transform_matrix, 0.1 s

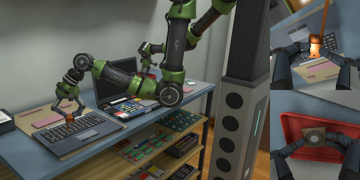R 705 -366 872, 10 0 -99, -33 94 -4, 47, tips 0 -32 129, 12 32 131, -12 32 131. L 403 471 964, 0 0 -100, 50 86 0, 19, tips 0 18 128, 12 -18 131, -12 -18 131. Base. Camera -412 984 1441, 62 -69 -36, -74 -67 2
right matrix: -0.937 -0.334 0.100 0.705 -0.336 0.942 -0.001 -0.366 -0.094 -0.035 -0.995 0.872; gripper: 0.047; thumb: 0.000 -0.032 0.129; index: 0.012 0.032 0.131; middle: -0.012 0.032 0.131
left matrix: -0.864 0.503 0.002 0.403 0.503 0.864 0.003 0.471 -0.001 0.004 -1.000 0.964; gripper: 0.019; thumb: 0.000 0.018 0.128; index: 0.012 -0.018 0.131; middle: -0.012 -0.018 0.131
base: 0.000 0.000 0.000

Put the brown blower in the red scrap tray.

right matrix: -0.937 -0.333 0.102 0.705 -0.335 0.942 -0.002 -0.366 -0.095 -0.036 -0.995 0.866; gripper: 0.032; thumb: 0.000 -0.022 0.126; index: 0.012 0.024 0.129; middle: -0.012 0.024 0.129
left matrix: -0.864 0.503 0.002 0.403 0.503 0.864 0.002 0.471 -0.001 0.003 -1.000 0.964; gripper: 0.004; thumb: 0.000 0.011 0.126; index: 0.012 -0.012 0.129; middle: -0.012 -0.014 0.129
